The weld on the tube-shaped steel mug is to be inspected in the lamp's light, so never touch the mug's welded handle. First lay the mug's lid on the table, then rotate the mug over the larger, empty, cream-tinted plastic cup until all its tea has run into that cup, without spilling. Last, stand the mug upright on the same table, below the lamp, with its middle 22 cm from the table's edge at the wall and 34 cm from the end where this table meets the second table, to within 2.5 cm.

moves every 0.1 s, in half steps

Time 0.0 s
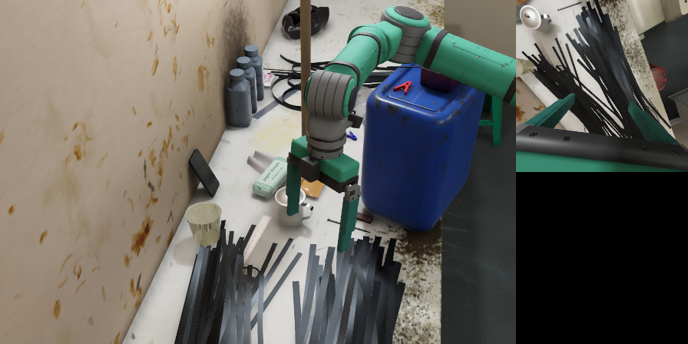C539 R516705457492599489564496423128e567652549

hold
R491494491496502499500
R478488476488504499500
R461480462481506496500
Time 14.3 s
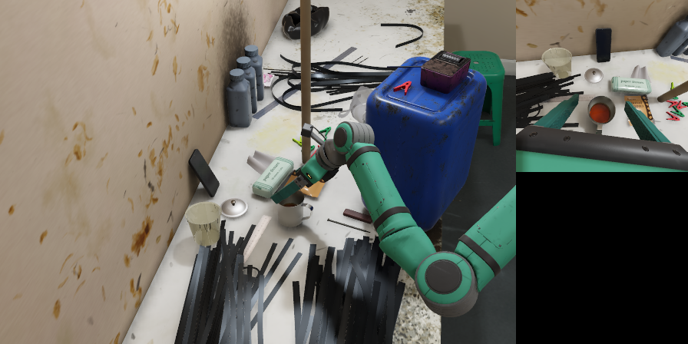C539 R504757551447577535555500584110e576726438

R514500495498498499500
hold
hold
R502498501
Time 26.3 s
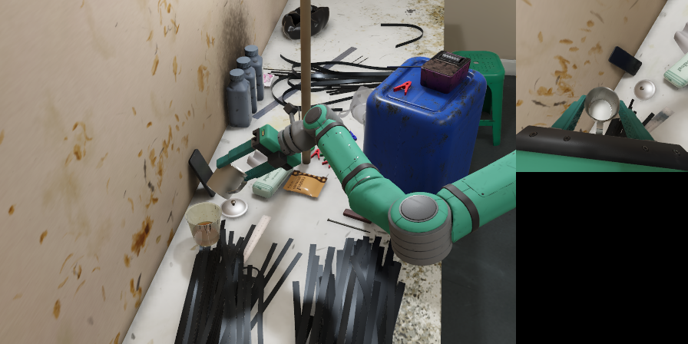C539 R469737544420557520560577522074e561692442

R553478539524530498500e533512445
R557478544521532495500e526500454
R559478548519532491500e519488464
R562476548516530485500
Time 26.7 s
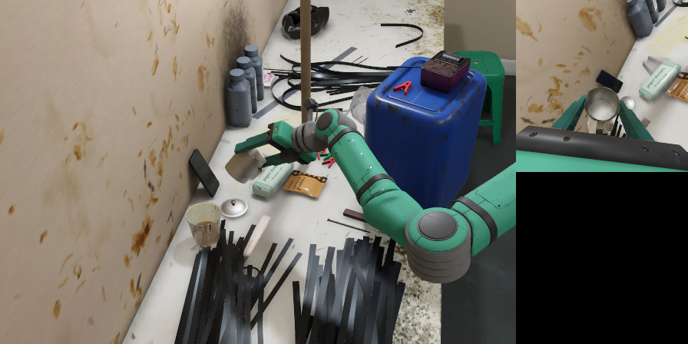C539 R482732554431556545569570518074e567692432

R562478548514528478500
R559480548510528475500
R557482547507526473500
R559482545507524470500
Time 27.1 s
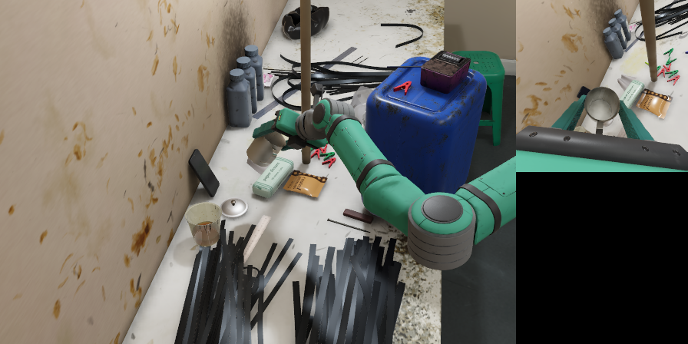C539 R495728564452563561583555508074e566682431

R560480546505522469500
R561478549505522469500e485462524
R562478550505522469500e482480529
R563476549504520468500e481498533
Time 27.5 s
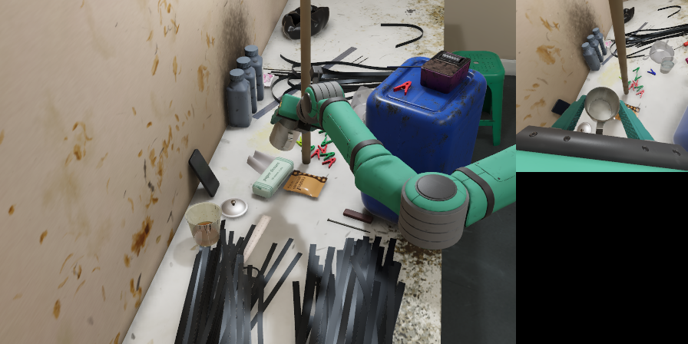C539 R508723575477568569594535496074e563675435

R568472552502520467500e478506541
R570468556502518467500e476504547
R575466560499510467500e474488553
R578464562494502468500e475470558
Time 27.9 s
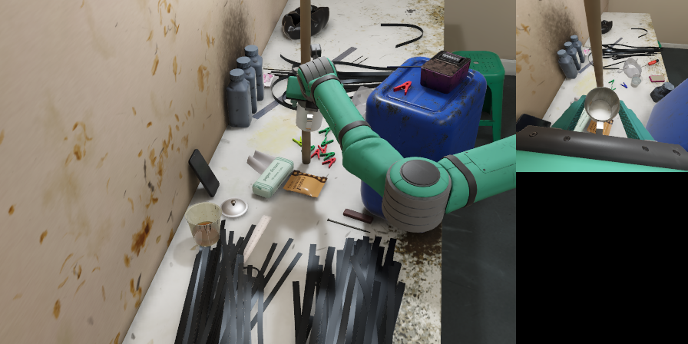C539 R524716587501571571599511487074e558674445

R580466563487496471500e474448566
R580474563483490473500e477434572
R582484564479486475500e481428580
R582492564476486478500e484430590
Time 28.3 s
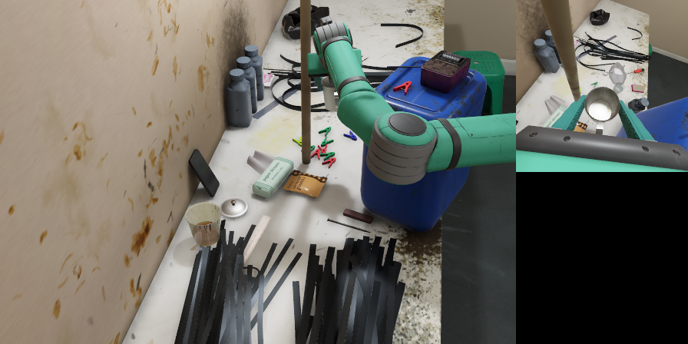C539 R541712602511579561599489495074e553661461

R579500568474484481500e490436599
R574508569474482481500e494446607
R561516576477478484500e498458612
R545526585482474487500e502468616
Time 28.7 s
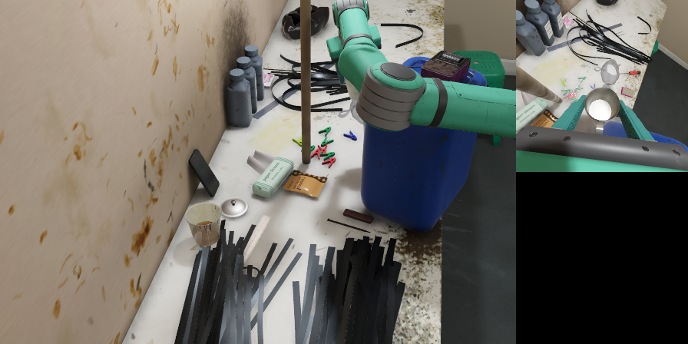C539 R556714618514587548596477513074e551649484

R523534594486472492500e506480614
R503540594489470495500e510492611
R486546591494468498500e513502601
R470548589499468504500e514508589
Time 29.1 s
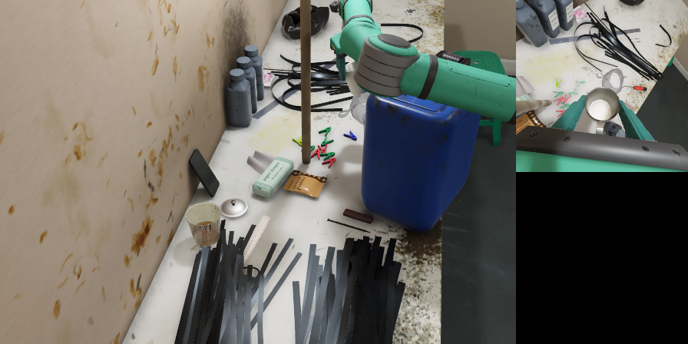C539 R555724638507590543590475537074e552647508

R454552580503472510500e515514578
R439558570505476514500e515518568
R426560560505478516500e514522559
R421560554506482519500e514528555
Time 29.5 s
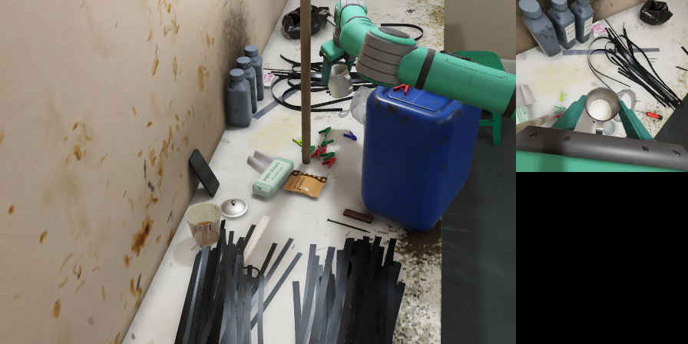C539 R542736653491589545584482552074e555651525

R417558546508484523500e513530549
R413560541507486525500e513534547
R417556536507488525500e513536544
R422550529508490523500e513536539
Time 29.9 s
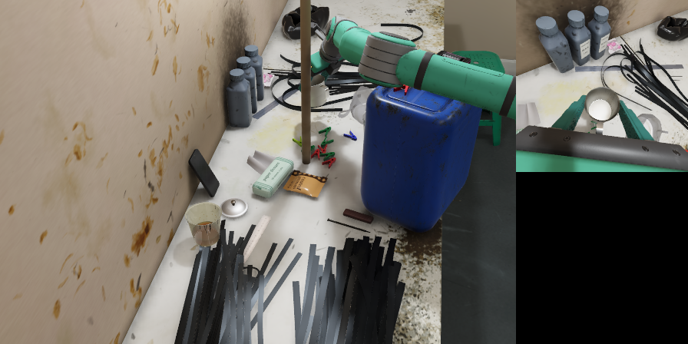C539 R525749662472584547580493559074e558659536

R431542524507492520500e512534531
R440536518505494516500e510532527
R453528513502494514500
R464520506502496511500
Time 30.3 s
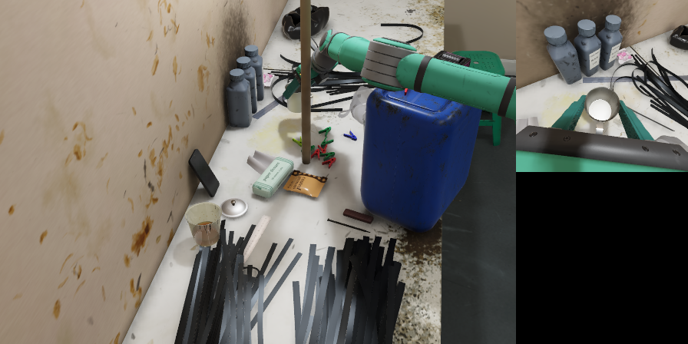C539 R513756666461579548578500563074e561666542

R479514502502498507500
hold
R497500500
hold
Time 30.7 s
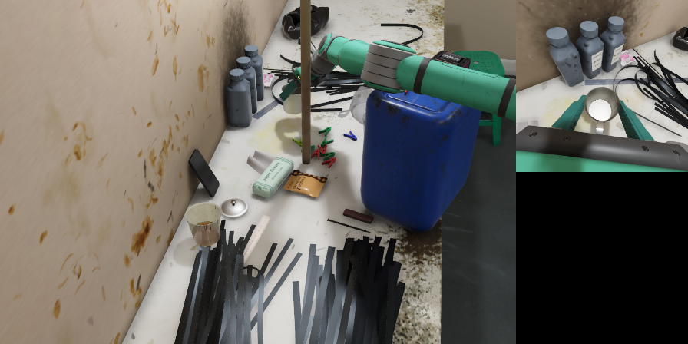C539 R511757666459578548577501563074e561667543

hold
Re505484506
Re513464517
Re518456523
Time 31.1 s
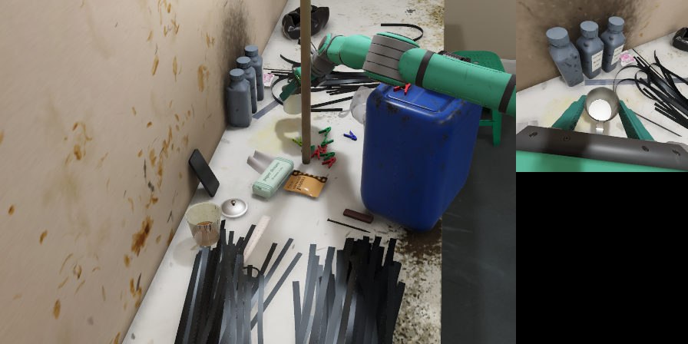C539 R511757666459577549577501563074e562664545

Re521458525
Re523460526
Re524464528
Re526466526
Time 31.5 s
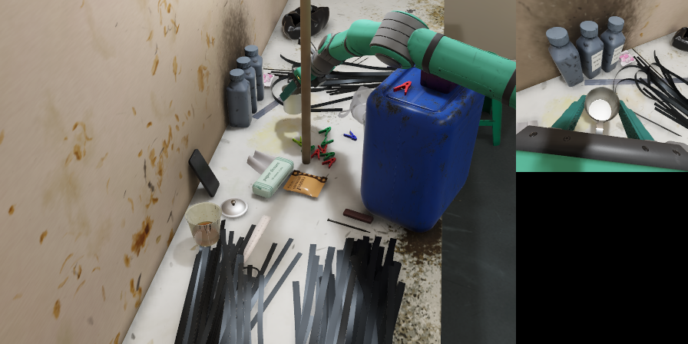C539 R511757666459577549577501563074e567655551

Re527470527
Re522478521
hold
R500500497
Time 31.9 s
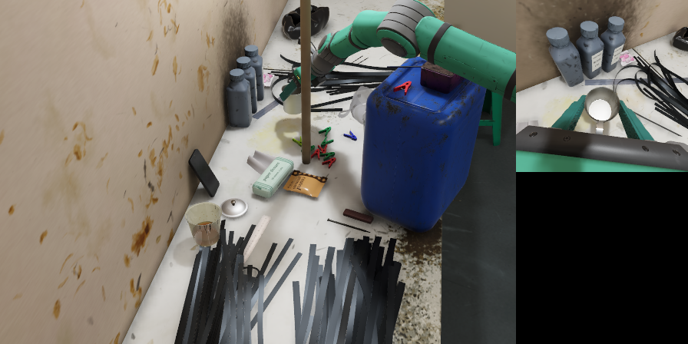C539 R511757666459578548577501563074e571651555

hold
hold
R502524501e492526497
R502550501e485552494
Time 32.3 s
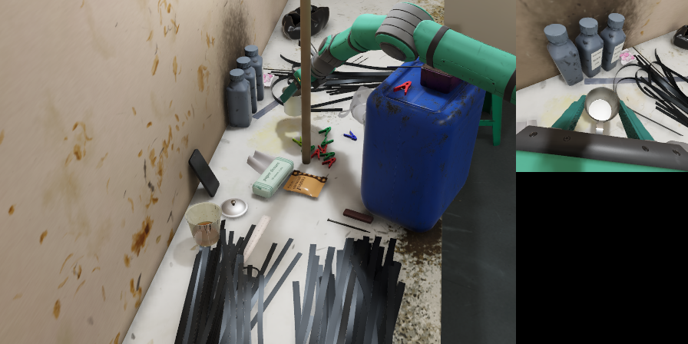C539 R512761666460578548577501563074e571653554

R499558502e485558494
R499546502e489552495
R500536500e491540496
R500524500499500502526e494528495
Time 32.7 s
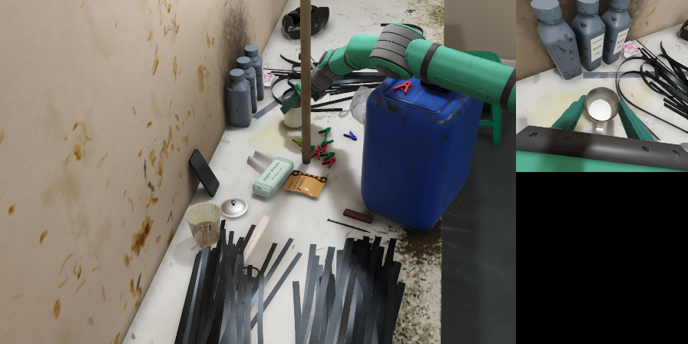C539 R511770666459578548577501563076e568664553

R500510500e497514498
R500504500e498504499
Re498498499
hold
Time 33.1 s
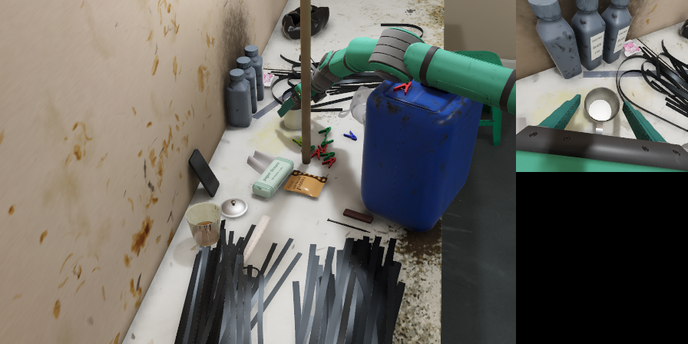C539 R511771666459578548577502563100e567666553

hold
R501476498
R504450495e481478471
R506428492501500498500e471478452
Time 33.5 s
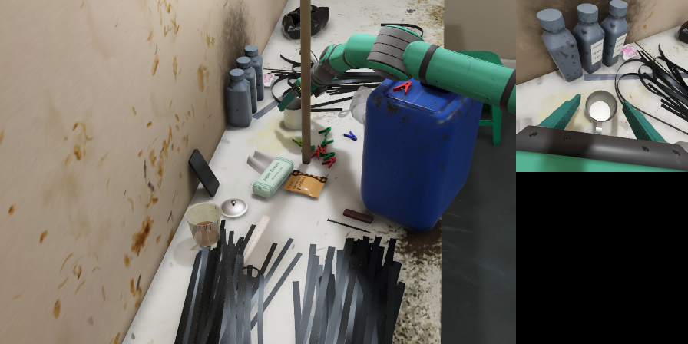C539 R512764665459578548577502564100e566663550

R508424489e469480448
R510422490e479468457
R511432488e490458470
R510446490e495458479
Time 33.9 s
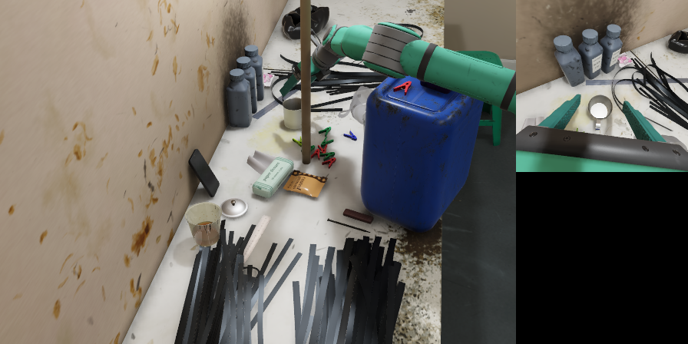C539 R514748663459578548577501563100e562657541

R507460490e497468483
R506480495500502500500e499482492
R500492497
R498500499500500500500
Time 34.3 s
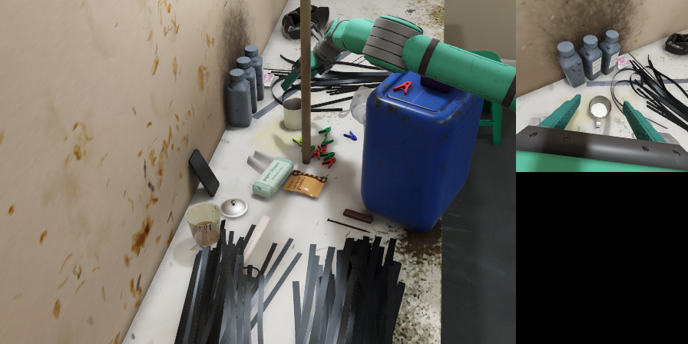C539 R515744662460577549578501563100e561652539

R500500500
hold
hold
hold
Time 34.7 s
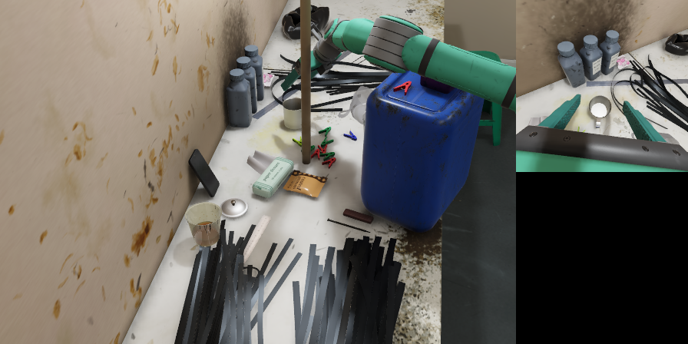C539 R515744662459577549578501563100e561652539

hold
hold
hold
hold
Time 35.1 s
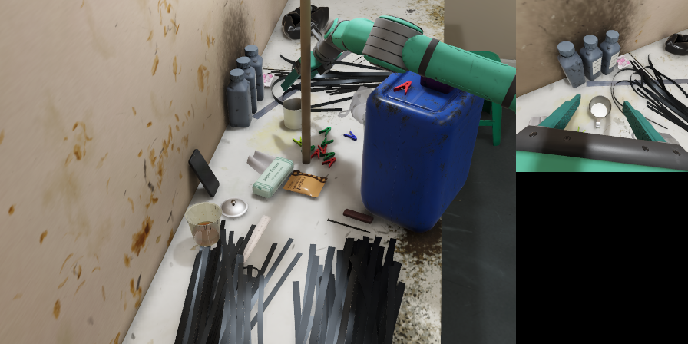C539 R515744662459577549578501563100e561652539

hold
hold
hold
hold
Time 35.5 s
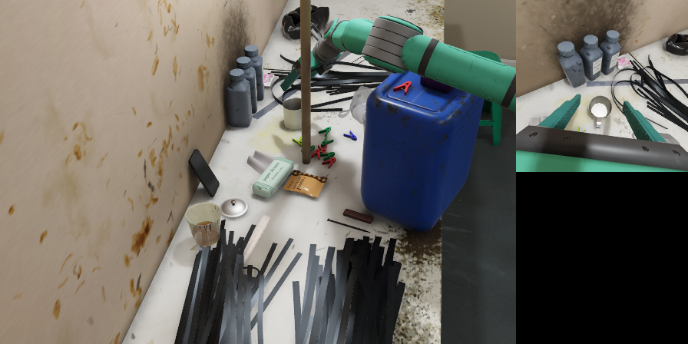C539 R515744662459577549578501563100e561652539

R500500500
hold
R500500500
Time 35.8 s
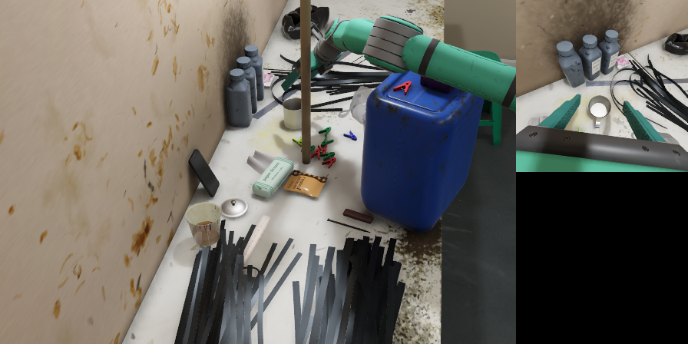C539 R515744662460577549578501563100e562652539

R498498499
hold
R498500499
hold
R502500501
hold
hold
R500500500
hold
hold
hold
hold
hold
hold
hold
hold
hold
hold
hold
hold
hold
hold
hold
hold
R500500500
R502500501
hold
hold
hold
R498500499
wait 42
R500498500
hold
R497500498
hold
hold
hold
R503500502
hold
hold
hold
hold
R500498500
hold
hold
hold
hold
hold
hold
hold
hold
hold
hold
hold
hold
hold
hold
hold
hold
hold
hold
hold
R501500498
hold
hold
hold
hold
hold
hold
hold
hold
hold
hold
hold
hold
hold
hold
hold
hold
hold
hold
hold
hold
hold
hold
hold
hold
hold
hold
hold
hold
hold
hold
hold
hold
hold
hold
hold
done
